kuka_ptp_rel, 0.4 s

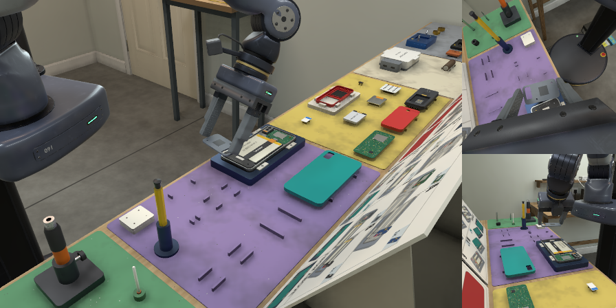R joints -24 53 80 -22 76 -28, 461 92 85, -25 -50 -83, -89 46 -1, 71. Torso joints 545. Base. Camera 713 -456 449, -33 77 -55, 92 38 -1

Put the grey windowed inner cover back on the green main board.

PTP_REL {A1 3.73, A2 3.41, A3 -9.18, A4 19.41, A5 10.54, A6 25.71}
GRIP(66.2)
